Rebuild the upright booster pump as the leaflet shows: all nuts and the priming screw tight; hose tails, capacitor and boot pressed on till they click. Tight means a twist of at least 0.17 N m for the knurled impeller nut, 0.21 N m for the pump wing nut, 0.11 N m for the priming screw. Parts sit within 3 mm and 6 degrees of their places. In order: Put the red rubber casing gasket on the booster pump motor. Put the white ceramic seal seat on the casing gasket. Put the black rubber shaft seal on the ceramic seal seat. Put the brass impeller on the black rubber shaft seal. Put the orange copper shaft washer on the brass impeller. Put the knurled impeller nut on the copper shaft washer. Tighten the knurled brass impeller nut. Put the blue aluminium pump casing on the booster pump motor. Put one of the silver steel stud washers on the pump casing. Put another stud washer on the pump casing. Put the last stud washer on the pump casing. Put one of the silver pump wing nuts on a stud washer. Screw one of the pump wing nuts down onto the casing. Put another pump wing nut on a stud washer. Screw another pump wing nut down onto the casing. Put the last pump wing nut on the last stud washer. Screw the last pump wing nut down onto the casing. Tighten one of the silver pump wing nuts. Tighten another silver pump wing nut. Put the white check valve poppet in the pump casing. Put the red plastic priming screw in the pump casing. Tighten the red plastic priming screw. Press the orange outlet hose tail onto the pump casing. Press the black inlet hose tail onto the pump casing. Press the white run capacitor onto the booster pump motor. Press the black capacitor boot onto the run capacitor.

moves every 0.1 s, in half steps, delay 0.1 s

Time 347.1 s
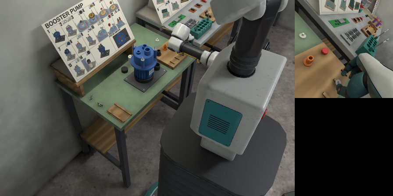C551 R546766555500600500540500592010t515528623i516563624m507543574r491540566l479539559e584711465

Rt500495502i499507502l500500501
hold
R503506495m500500501r500500501
R504520491502500501500
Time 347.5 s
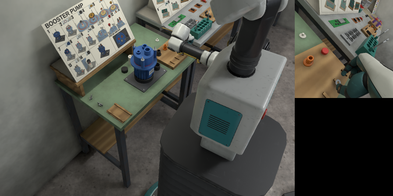C551 R546766555500600500540500592012t515527624i516565625m506544574r490540566l479539560e584711465

R504530491
R501526494
R499514497
R499504497
